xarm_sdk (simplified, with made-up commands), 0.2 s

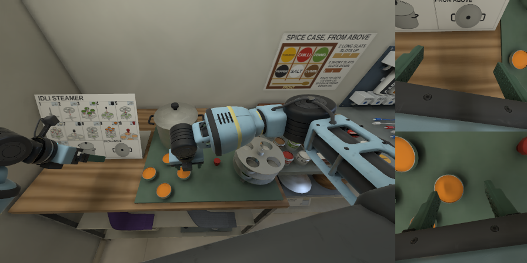R 462 -46 84, 20 -7 -98, -12 -99 4, 70. L 530 304 163, 46 -22 -86, -43 -90 0, 110. Base. Head -12 45. Camera 164 -17 573, 69 -15 -71, -21 -98 0
right.set_servo_cartesian([461.8, -45.5, 84.4, 177.5, -12.1, -6.5])
right.set_gripper_position(537)
left.set_servo_cartesian([530.3, 303.8, 162.9, 180.0, -30.5, -25.5])
left.set_gripper_position(850)
base.move(0.0, 0.0, 0.0)
head.move(-12.1, 44.9)

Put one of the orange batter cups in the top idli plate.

right.set_servo_cartesian([464.9, -25.0, 72.3, 179.9, -13.7, -11.5])
left.set_servo_cartesian([530.4, 303.9, 162.7, 179.9, -30.5, -25.5])
base.move(-0.2, 0.1, 0.0)
